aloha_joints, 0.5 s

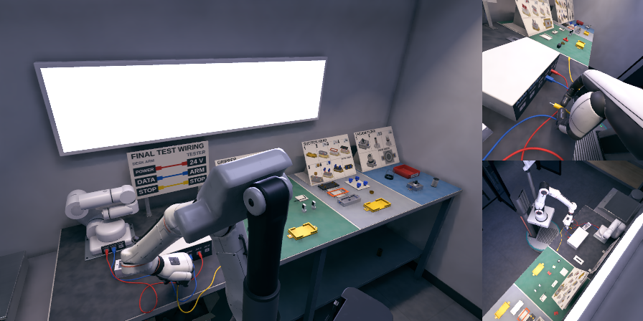R joints -17 10 129 -64 75 139, 477 -43 34, 24 -10 -97, -34 -94 1, 0, tips 25 53 154, 26 78 157, 9 64 89, -15 62 79, -32 59 72. Torso joints 483. Base. Camera -213 385 921, 59 -68 -42, -75 -66 2
[-0.292, 0.178, 2.253, -1.121, 1.303, 2.421, 0.00, 0.025, 0.053, 0.154, 0.026, 0.078, 0.157, 0.009, 0.064, 0.089, -0.015, 0.062, 0.079, -0.032, 0.059, 0.072, 0.483, 0.000, 0.000, 0.000]

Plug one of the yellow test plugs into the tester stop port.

[-0.231, 0.258, 2.137, -1.112, 1.307, 2.379, 0.00, 0.026, 0.061, 0.150, 0.027, 0.071, 0.154, 0.009, 0.064, 0.089, -0.015, 0.062, 0.079, -0.031, 0.059, 0.072, 0.483, 0.000, 0.000, 0.000]
